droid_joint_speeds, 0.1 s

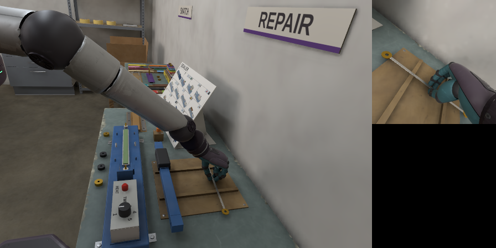R joints 27 93 40 51 86 -14 -132, 764 -83 21, 6 0 -100, 100 -1 6, 3, tips 15 37 124, 23 56 125, 6 55 126, -10 41 63, -21 39 57. Torso joints 847. Base. Camera 497 -621 511, 25 86 -45, 97 -24 8

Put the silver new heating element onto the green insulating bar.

[0.05, -0.15, 0.02, 0.15, 0.02, -0.06, 0.01, 1.00, 0.000, 0.000, 0.000, 0.000, 0.000, 0.000, 0.000, 0.000, 0.000, 0.000, 0.000, 0.000, 0.000, 0.000, 0.000, 0.000, 0.000, 0.000, 0.00]
